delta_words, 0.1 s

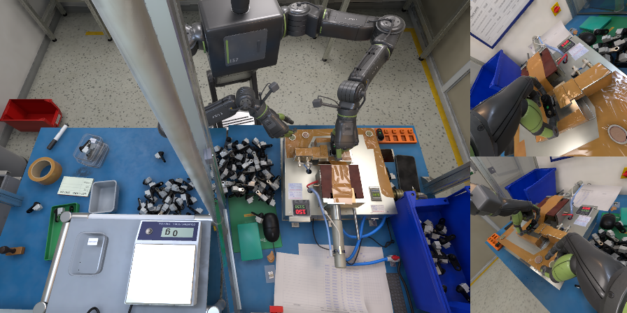R 189 860 512, 68 65 33, 32 14 -94, 6, tips 15 32 124, 16 62 126, 7 43 74, -10 40 66, -21 39 59. L 334 879 422, 2 100 -1, 0 1 100, 34, tips 15 -13 112, 15 -79 110, 6 -45 64, -10 -42 58, -21 -41 52. Base. Camera 1014, -3 91 41, 100 3 0

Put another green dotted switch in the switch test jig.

R right 0 open 1t500500500i500500500m500500500l500500500 L down 5 close 16t501496500i501504499m500500500r500500500l501500500 B500500500
